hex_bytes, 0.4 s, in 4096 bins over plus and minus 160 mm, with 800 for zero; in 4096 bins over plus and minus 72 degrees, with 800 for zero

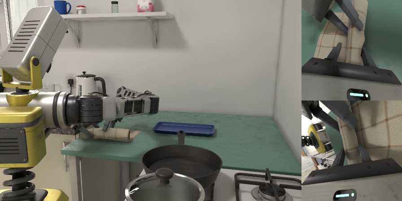R -219 441 1324, -38 79 -48, 22 58 78, 42. L -285 445 1335, 75 66 4, -26 35 -90, 60. Base. Camera 484, 0 21 98, 100 1 0

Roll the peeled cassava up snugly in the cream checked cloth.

80D8037ED94E80A84FBDF8188027F388C7FB896BDD800800800
